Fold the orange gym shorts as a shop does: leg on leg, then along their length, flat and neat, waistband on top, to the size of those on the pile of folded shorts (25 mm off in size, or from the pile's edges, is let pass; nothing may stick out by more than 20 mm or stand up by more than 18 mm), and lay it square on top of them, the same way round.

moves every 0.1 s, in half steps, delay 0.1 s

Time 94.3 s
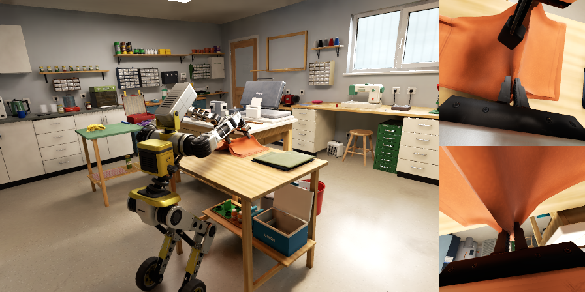C516 R550620718543583535437500577011e511575628 L512620687540585534563501423008e421553681

R500498500 Le498500501
L500498500
hold
hold
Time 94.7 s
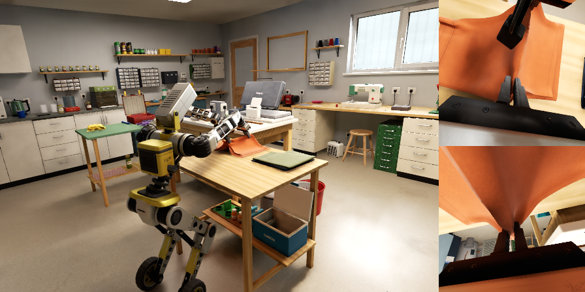C516 R550620718543583534437501578011e511575628 L512619687540585534563501423008e421553681

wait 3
R500494500 L499496498
R500486500e502484499 L500486500e500484500
R500476500e502472499 L500476500e500472500
R500468500e502464499 L500468500e500466500
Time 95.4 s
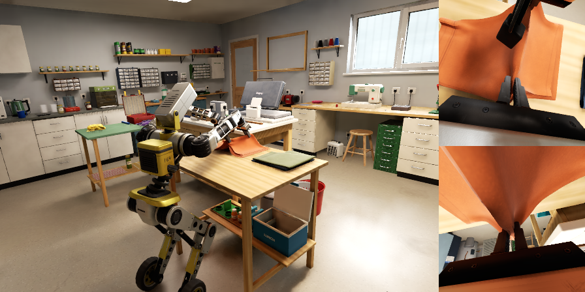C516 R550617718543583534437500578011e511572628 L512617687541585534563501423008e421550681

R500460500e500460500 L499460498e500460500
R500450500e500454500 L500450500e497454500
R500444500e497452500 L500444500e497452500
R500448500e497454500 L500448500e497454500
